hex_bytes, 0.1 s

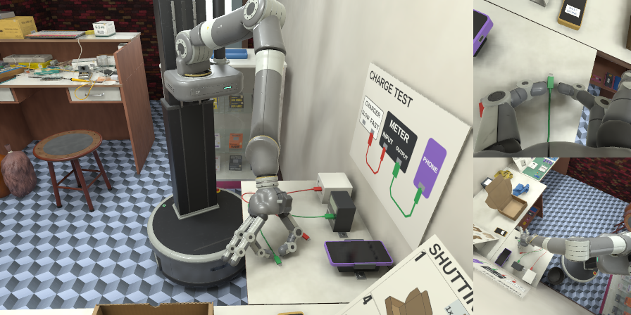R 104 630 551, 11 77 -62, -94 -12 -32, 17, tips 0 -21 158, 30 124 157, 0 19 160, -30 124 157. Base. Camera 644, 0 52 85, 100 0 0

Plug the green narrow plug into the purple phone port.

7F5801820800800800E40800800800800800800800800800800800800800800800
